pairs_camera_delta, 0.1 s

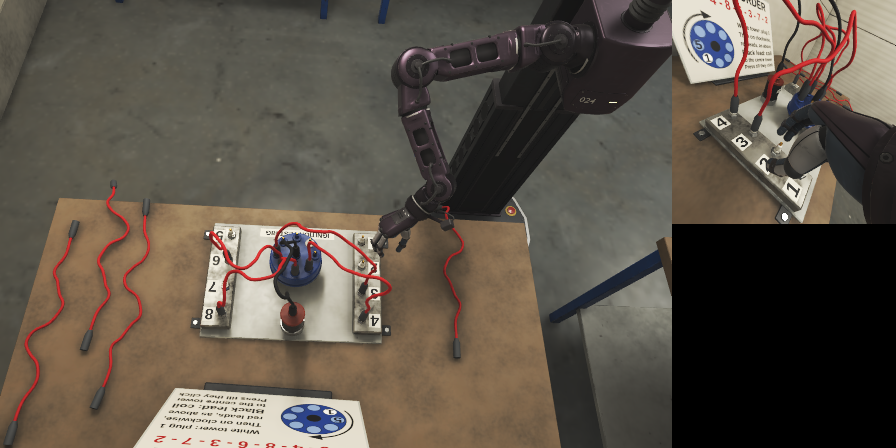R 130 63 1218, -10 71 69, -95 13 -27, 34, tips 13 16 104, 20 62 105, 5 62 105, -8 33 56, -18 33 50. Base. Camera 2069, 8 -44 -90

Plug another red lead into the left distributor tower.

position x=+3 y=-42 z=-5 rotation rx=+0.7 ry=-0.1 rz=-1.0 grip=+1 thumb thumb_x=+0 thumb_y=+0 thumb_z=+0 index index_x=+0 index_y=+0 index_z=+0 middle middle_x=-1 middle_y=+0 middle_z=-1 ring ring_x=+0 ring_y=+0 ring_z=+0 little little_x=+0 little_y=+0 little_z=+0 | base forward=+0 left=+0 turn_left=+0.0
